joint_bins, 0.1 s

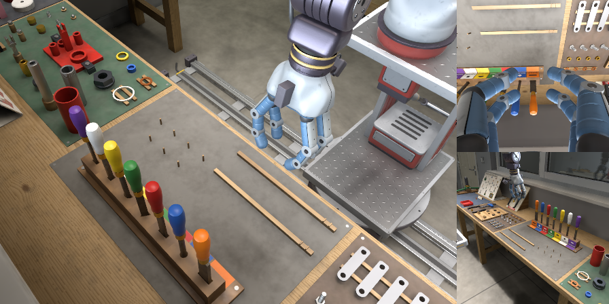R joints -6 23 114 -2 33 -82, 737 53 292, 18 0 -98, 0 100 0, 40, tips 19 -28 147, 18 28 147, -18 28 147, -18 -28 147. Torso joints 532. Camera 1085 286 786, -44 -45 -78, -72 69 0

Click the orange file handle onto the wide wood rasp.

128 128 129 128 127 128 82 128 128 128 128 128 128 128 128 128 128 128 128 128
